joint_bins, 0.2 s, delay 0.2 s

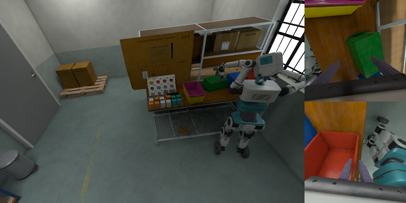R joints 119 69 -111 117 131 -70 122, 369 -173 1070, -8 58 -81, -99 -15 -2, 27. L joints 169 -21 144 121 45 52 46, 407 340 1139, 34 0 -94, 92 23 33, 128. Torso joints 387. Base. Camera -1367 818 2202, 74 21 -64, 19 -98 -9

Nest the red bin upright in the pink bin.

131 126 129 128 128 125 132 0 128 128 128 128 128 128 128 255 128 128 128 128
